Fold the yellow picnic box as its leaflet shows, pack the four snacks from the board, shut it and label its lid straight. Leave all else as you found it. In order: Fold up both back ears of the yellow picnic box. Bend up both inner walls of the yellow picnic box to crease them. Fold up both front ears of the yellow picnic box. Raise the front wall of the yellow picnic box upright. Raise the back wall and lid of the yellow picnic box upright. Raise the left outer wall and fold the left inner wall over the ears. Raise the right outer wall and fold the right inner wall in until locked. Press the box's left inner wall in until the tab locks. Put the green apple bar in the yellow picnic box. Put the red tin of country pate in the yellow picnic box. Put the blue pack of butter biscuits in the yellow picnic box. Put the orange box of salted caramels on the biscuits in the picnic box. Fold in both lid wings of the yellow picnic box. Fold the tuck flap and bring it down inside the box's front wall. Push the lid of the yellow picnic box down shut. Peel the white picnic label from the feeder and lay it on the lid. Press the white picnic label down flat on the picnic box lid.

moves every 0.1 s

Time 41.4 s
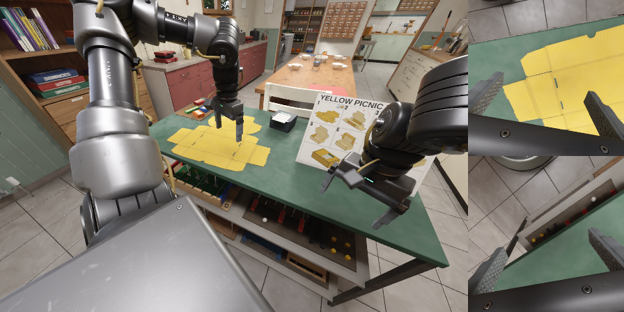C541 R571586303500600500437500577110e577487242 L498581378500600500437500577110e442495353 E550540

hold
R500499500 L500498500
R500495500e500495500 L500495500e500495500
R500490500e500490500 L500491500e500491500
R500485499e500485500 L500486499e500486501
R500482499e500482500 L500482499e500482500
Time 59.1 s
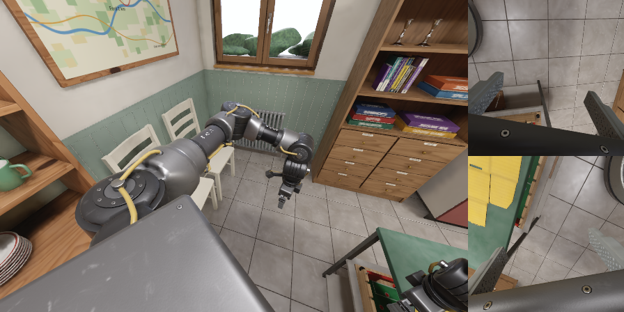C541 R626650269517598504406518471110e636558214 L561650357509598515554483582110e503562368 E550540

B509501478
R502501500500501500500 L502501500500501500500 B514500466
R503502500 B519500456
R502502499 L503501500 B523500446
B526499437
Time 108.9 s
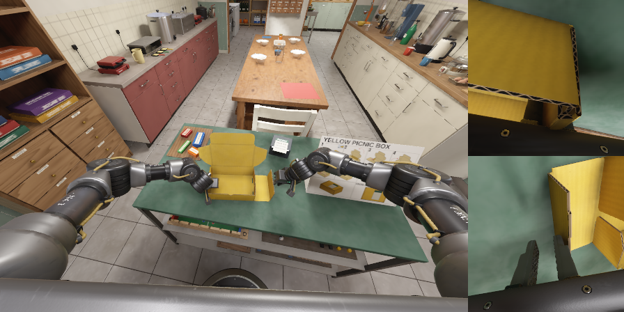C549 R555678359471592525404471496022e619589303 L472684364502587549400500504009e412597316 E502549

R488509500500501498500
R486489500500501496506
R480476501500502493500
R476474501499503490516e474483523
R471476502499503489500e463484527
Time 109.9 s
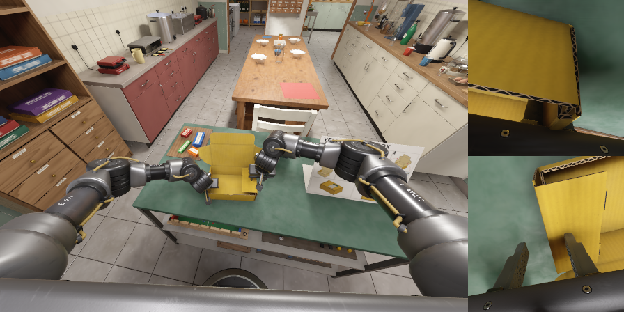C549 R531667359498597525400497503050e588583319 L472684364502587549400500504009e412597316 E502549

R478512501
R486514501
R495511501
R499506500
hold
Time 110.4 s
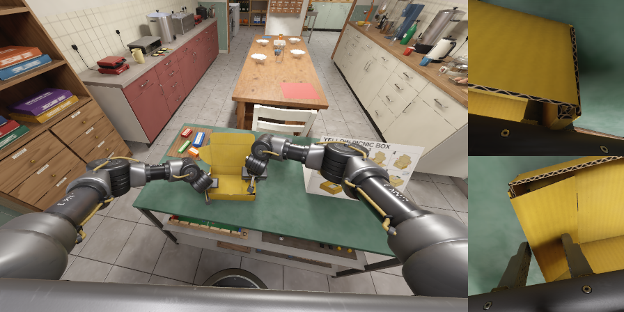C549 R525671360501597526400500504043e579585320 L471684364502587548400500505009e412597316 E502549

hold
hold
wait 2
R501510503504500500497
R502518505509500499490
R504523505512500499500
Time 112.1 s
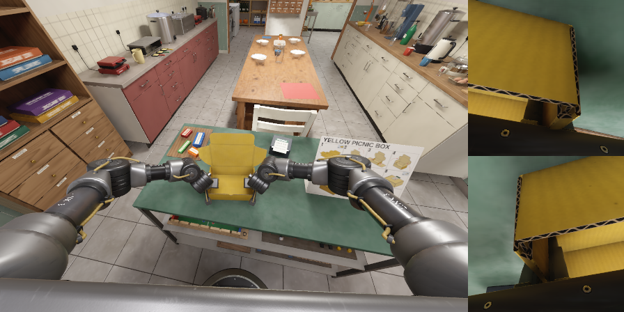C549 R529682362502587549400500504008e584594315 L471684364502588548400500504009e412597316 E502549

hold
hold
R500506502500501501507
R500511502
R500516501
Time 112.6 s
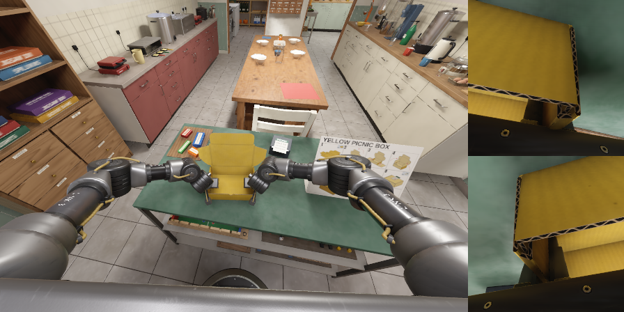C548 R529682363502587549400499504009e585594316 L471685364502588548400500504009e412597317 E502549

R500521501
R500523500499500500500
R500523500499500500507 L502503501
hold
R501520500
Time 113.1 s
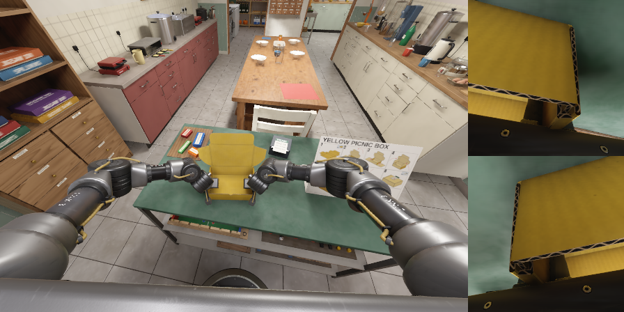C548 R529685363502588548400500504010e584595316 L471685365501588548400500503009e413597318 E502549

hold
hold
hold
hold
hold
hold
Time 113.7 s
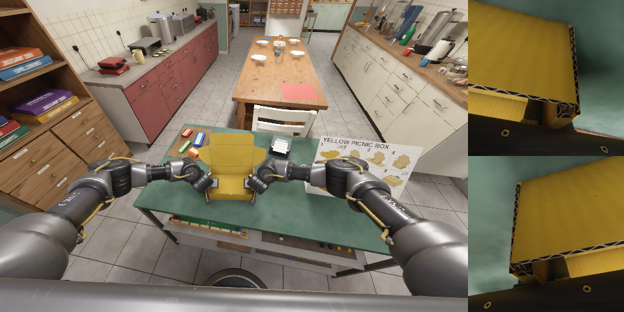C548 R529685363501588548400500504010e584595316 L471685365501588548400500503009e413597317 E502549

hold
R501516501502500498521 L501502502502501500507
R502514501502500495500 L500502503
R504514501502500492500
R506513501502500489500
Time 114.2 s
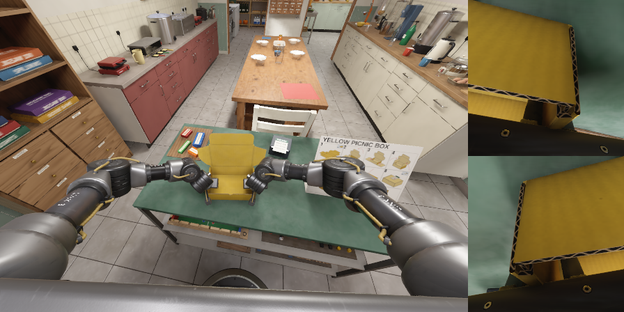C548 R529685363507588548400506504031e581596316 L471685364501588548400500503009e412597317 E502549

R504514501502500492500
R503511501e491503500
R501497501502501501500e503496502
R499480501502501504500e513490503
R498468500503501507500e521487503
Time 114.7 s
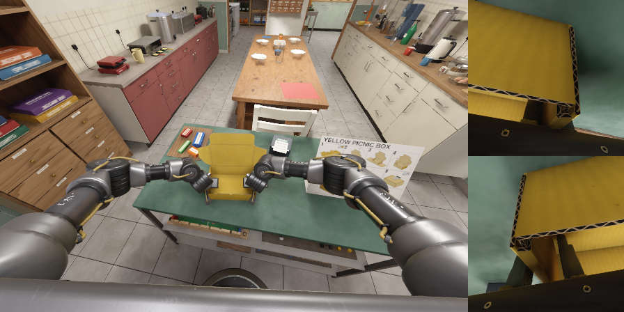C549 R529679362506587548400505503031e581594315 L471684363502588548400500504009e412597316 E502549

R498464497502501508500e523486502
R499467495501501508500e522487501 L499502500502500500500
R498468495501500509500e523487500
R499473489500497511500
R501478482499494514500 L501503501501501500500
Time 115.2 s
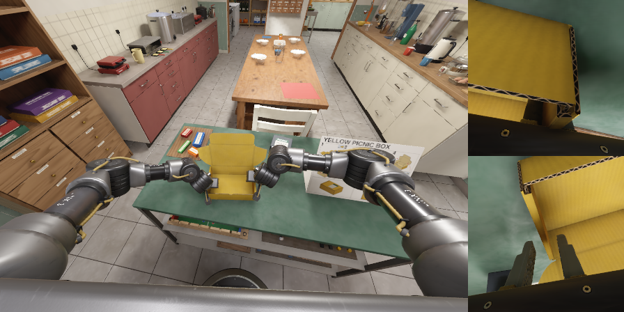C549 R528663358490586549401488502031e594587316 L472684364502587548400500504009e412597316 E502549

R503487472497490514500 L510502504502507500500
R505494465497488513500 L520502508502513500500e508493506
R506498462497486512500 L526502510501517500500e513492508
R507499461497486512500 L529502511501518500500e515493508
R507499460497485513500 L529502510501517500500e515495507
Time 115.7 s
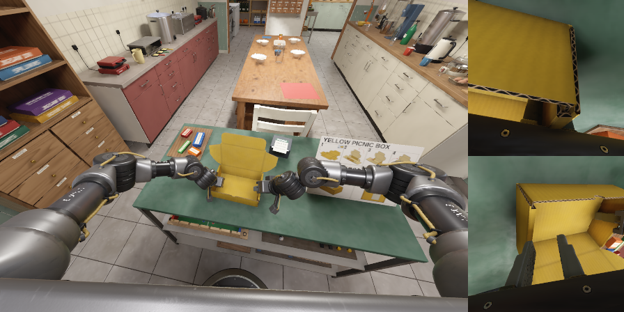C549 R531660340462583540407466482031e617588304 L482684367513588546404500528009e416594319 E502549

R507498460497485513500 L531502510502517499500e518496507
R507497461497485512500 L531502509502517499500
R507498463497487511500 L532502509502518499500
R504499476498491508500 L533502509501518499500
R502500491 L534502508501517499500
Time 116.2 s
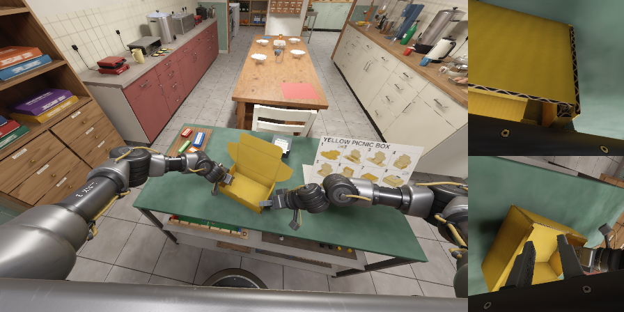C549 R534659324441576528420451466031e633589289 L497684372527587540417500556009e426591323 E502549

L535503507501517499500
L533503506501516499521e529498502
L522507505503511500500
L509511504505504502500
L499512503507500504500
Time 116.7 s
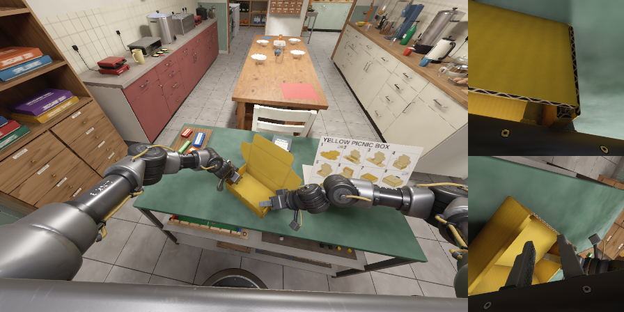C548 R534659324441576527420450466031e634590289 L508685374533587536429497571010e438590324 E502549

L496512504508499506500
R500501502499500500500 L497511504507499505500
L499508502
L501494500501499498500
L502478498497499495500
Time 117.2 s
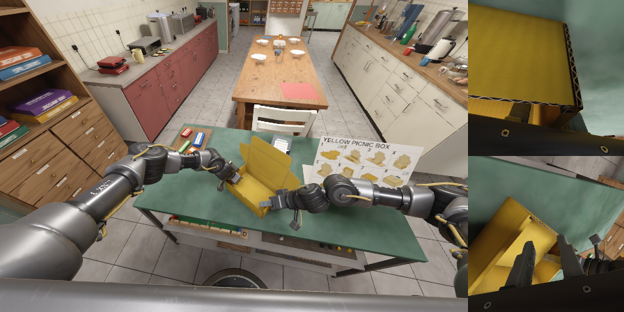C549 R534659324441576527420450467031e633589288 L507683374529587539429492570030e439590324 E502549

L502466498496499493500e479480508
L499463496495500493500e478478508
L498465494495500493500e478480506
L497467493494499493500e476483503
L494471483492498491500e469488500
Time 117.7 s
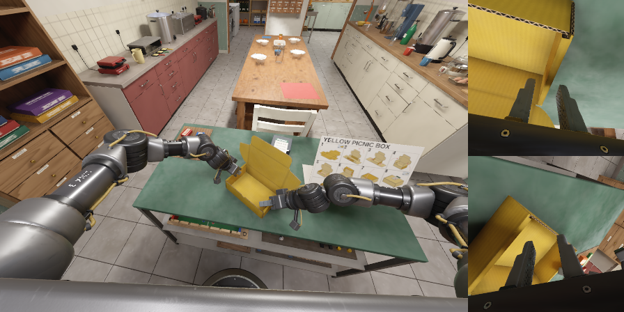C549 R534659324441576527420450466031e634589288 L507665371539586532428507569030e428580327 E502549

L490477468489496489500e460495495
L486485454490494488500e453503489
L483493446491492489500
L482498441492491490500
L483498441492491491500
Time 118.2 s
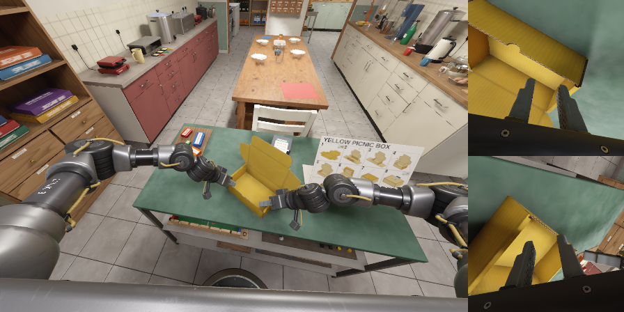C549 R534659324441576527420450466031e634589288 L499659347551582524424531557030e407582321 E502549

L483498441492492491500e460514476
L482498441492492491500e461514473
L482498442492491491500e462515470
L484498446493492491500e466517468
L489499464495495494500e477511478
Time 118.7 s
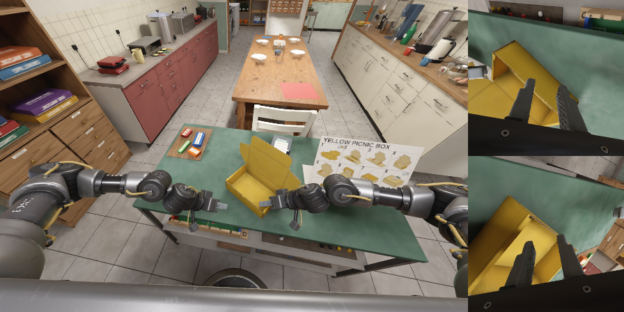C549 R534659324441576527420450466031e634589288 L491658319560577522423548541030e387590308 E502549

L496500485e490505490
Le499500499
L501501501500500500500
hold
hold
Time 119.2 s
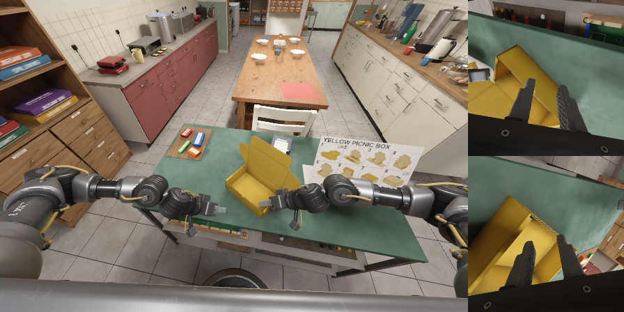C549 R534659324441576527420450467031e633589288 L490658317561576522423550540030e385591305 E502549

hold
hold
R500500499 L500499499
hold
R499499499
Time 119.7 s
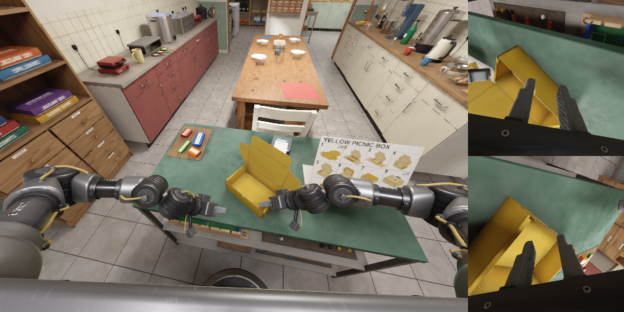C549 R534659323441576527420450467031e633589288 L490658317561576522423550540030e384591305 E502549

R499499499
hold
hold
hold
B500500496
B500500491
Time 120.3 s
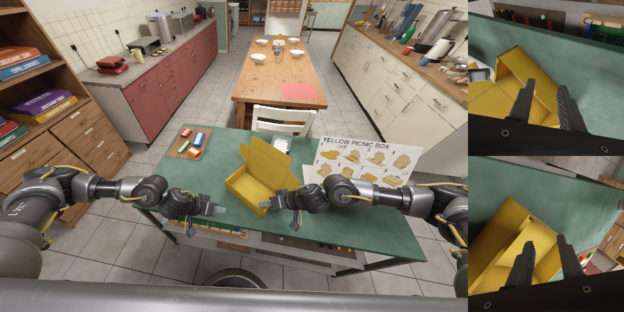C549 R534659323441576527420450467031e633589289 L490658317561576522423550540030e384591304 E502549

B500500484
B500500478
R501500500 B500500471
B500500466
R501500500 B500500461
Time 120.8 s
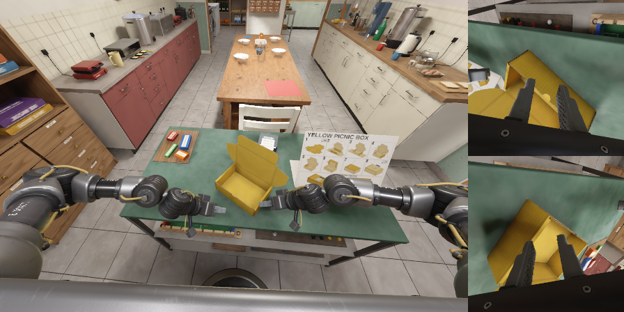C549 R534659323441576527420450467031e633589290 L490658317561576522423550540030e383591303 E502549

B500500456
L501500500 B500500451
B500500446
R501500499 B500500441
B500500437
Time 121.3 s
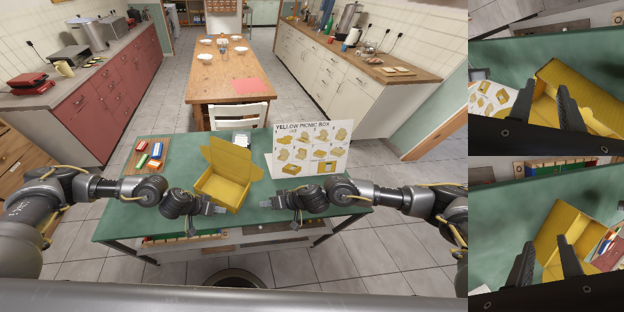C549 R534659323441576527420450467031e632589291 L490658317561576522423550540030e383591302 E502549

B500500433
B500500428
B500500426
B500500423
B500500421
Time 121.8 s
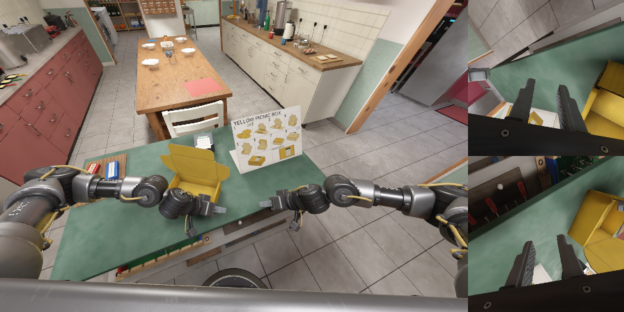C549 R534659323441576527420450467031e632589292 L490658317561576522423550540030e382591301 E502549

L500500499500501500500 B500500418
B500500416
B500500415
B500500414
B500500412
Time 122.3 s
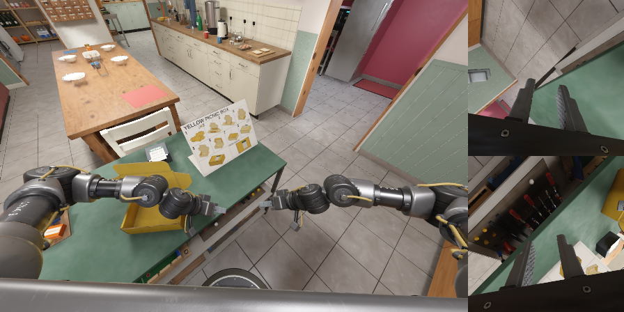C549 R534659323441576527420450467031e631589292 L490658317561576521423550540030e382591301 E502549

L501499500 B500500412
R501500500 B500500414
B500500414
B500500415
B500500417
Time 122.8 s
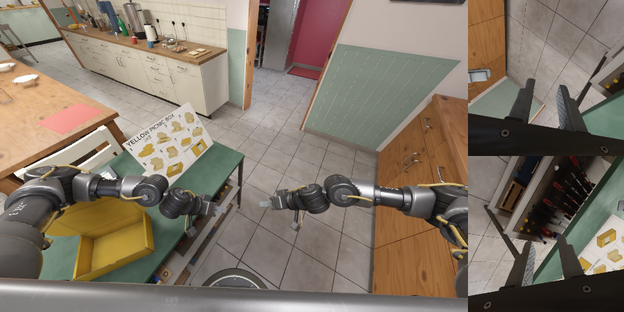C549 R534659323441576527420450467031e632589292 L490658317561576521423550540030e382591301 E502549

L499500499 B500500419
B500500421
B500500424
B500500426
B500500431
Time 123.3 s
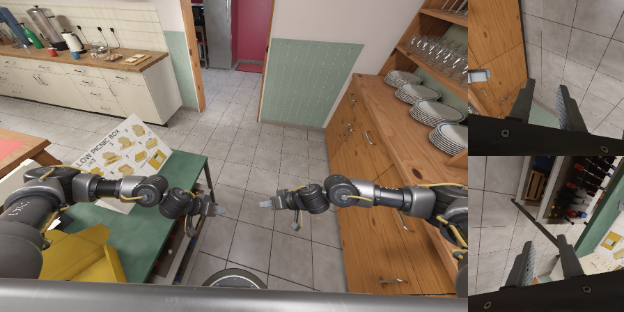C549 R534659323441576527420450467031e632589291 L490658317561576521423550540030e382591302 E502549

B500500434
B500500440
R499499500 B500500443
B500500448
B500500452
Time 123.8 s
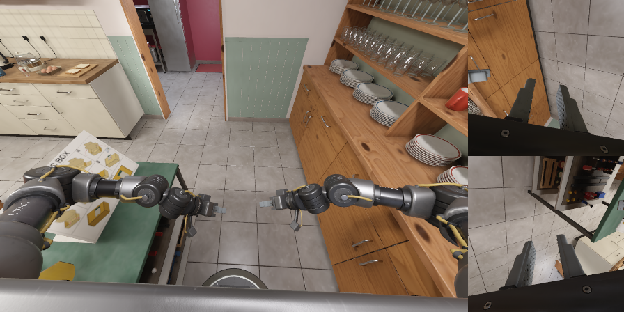C549 R534659323441576527420450467031e633589290 L490658317561576522423550540030e383591303 E502549

R499500500 B500500458
L499500500 B500500464
B500500470
L499500500500499500500 B500500475
B500500480
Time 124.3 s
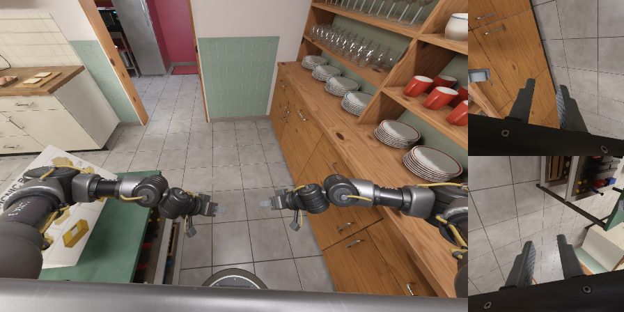C549 R534659323441576527420450467031e633589289 L490658317561577522423550540030e384591304 E502549

B500500487
R499500500 L499500500 B500500493
B498500499
B493500504
B484500509
